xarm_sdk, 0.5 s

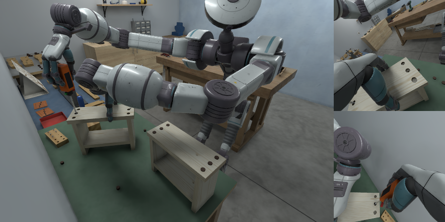R 799 -385 384, -1 -1 -100, 94 35 -2, 36, tips 20 31 153, 30 87 154, 7 88 154. L 682 -278 218, 0 -1 -100, 67 74 -1, 108, tips 21 4 153, 30 -125 155, 6 -125 155. Base. Camera 1047 360 646, -65 -54 -53, -64 77 0
right.set_servo_cartesian([798.5, -384.5, 384.3, -179.0, 0.1, 110.6])
right.set_gripper_position(261)
right.move_thumb(19.8, 30.9, 152.8)
right.move_index(29.6, 87.3, 154.2)
right.move_middle(6.5, 88.3, 154.2)
left.set_servo_cartesian([682.1, -278.2, 217.7, -179.5, 0.3, 138.0])
left.set_gripper_position(772)
left.move_thumb(20.6, 3.7, 153.0)
left.move_index(29.8, -124.9, 154.6)
left.move_middle(5.6, -124.5, 155.0)
base.move(0.0, 0.0, 0.0)

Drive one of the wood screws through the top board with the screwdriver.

right.set_servo_cartesian([798.2, -384.4, 385.6, -179.1, 0.1, 110.6])
right.set_gripper_position(153)
right.move_thumb(22.2, 54.0, 146.8)
right.move_index(29.7, 75.0, 151.4)
right.move_middle(6.9, 79.0, 151.4)
left.set_servo_cartesian([681.9, -278.0, 217.8, -179.7, 0.3, 138.0])
left.set_gripper_position(787)
left.move_thumb(20.8, 4.8, 153.0)
left.move_index(29.8, -126.3, 154.5)
left.move_middle(5.6, -125.7, 155.0)
base.move(0.1, 0.1, 0.0)
